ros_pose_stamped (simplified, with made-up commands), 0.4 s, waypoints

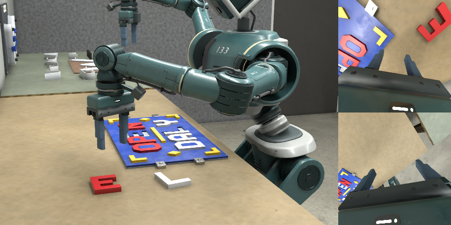R 301 -474 230, 0 0 -100, -51 -86 0, 110. L 499 284 64, 0 0 -100, 89 46 0, 57. Base. Camera 670 1396 422, -27 -93 -25, -96 27 0
right_pose: {position: {x: 0.3008, y: -0.4740, z: 0.2299}, orientation: {x: 0.965, y: -0.263, z: 0.000, w: 0.001}}
right_gripper: {position: 0.1100}
left_pose: {position: {x: 0.4990, y: 0.2835, z: 0.0643}, orientation: {x: 0.519, y: 0.854, z: 0.001, w: 0.001}}
left_gripper: {position: 0.0570}
base: {forward: 0.0000, left: 0.0000, turn_left: 0.000}

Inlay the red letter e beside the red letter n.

left_pose: {position: {x: 0.5396, y: 0.3954, z: 0.0473}, orientation: {x: 0.687, y: 0.727, z: 0.000, w: 0.001}}
base: {forward: -0.0001, left: -0.0002, turn_left: 0.000}
